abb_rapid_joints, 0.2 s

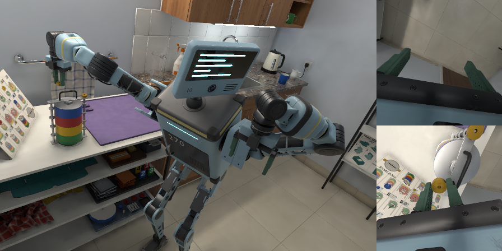R joints 154 8 86 85 -125 -91 -108, 329 -638 320, 0 0 -100, -22 98 0, 28. L joints 30 123 40 113 -41 109 -137, 304 342 426, 0 0 -100, 0 100 0, 110. Torso joints 387. Base. Camera 1034 492 921, -76 -41 -50, -56 80 20
T_ROB_R: MoveAbsJ [153.6,8.5,86.4,85.2,-124.9,-90.9,-107.6], vmax, fine, tool0;
T_ROB_R: g_MoveTo 27.9;
T_ROB_L: MoveAbsJ [30.3,122.8,40.5,112.6,-40.6,108.6,-136.9], vmax, fine, tool0;
T_ROB_L: g_MoveTo 110.0;
Set_torso [386.5];
Set_base [0.0,0.0,0.0];

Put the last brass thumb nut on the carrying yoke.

T_ROB_R: MoveAbsJ [153.3,6.0,88.8,83.4,-124.4,-91.5,-112.2], vmax, fine, tool0;
T_ROB_R: g_MoveTo 0.5;
T_ROB_L: MoveAbsJ [30.3,122.7,40.5,112.6,-40.6,108.6,-136.9], vmax, fine, tool0;
